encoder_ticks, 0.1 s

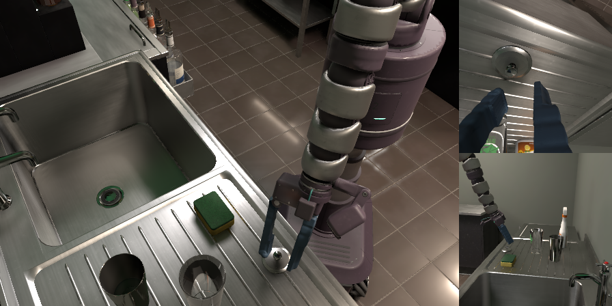R joints 14 17 3 27 13 -2 -18, 627 -167 61, 44 -11 -89, 25 97 0, 44. Torso joints 343. Camera 1048 -207 878, -64 -14 -76, -21 98 0
2209,2238,2082,2361,2195,2020,1838,44,343

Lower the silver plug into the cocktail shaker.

2217,2233,2092,2372,2199,2008,1827,44,342
